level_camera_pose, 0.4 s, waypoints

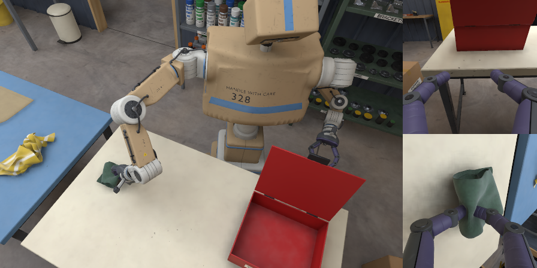R -344 986 509, -57 76 31, -66 -65 37, 5, tips 0 -12 143, 0 10 143. L 518 951 559, -41 17 -90, -91 -1 41, 58, tips 0 38 146, 0 -37 147. Base. Camera 1025, 1 80 60, 100 -1 0
R414747377443576531434435537005t500500500i500500500 L630738390459517410409499541058t500500500i500500500 B500500500

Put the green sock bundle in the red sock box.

R413732378450582527444445562000t500523487i500465478 L629738390459517410409499541058t500501500i500499500
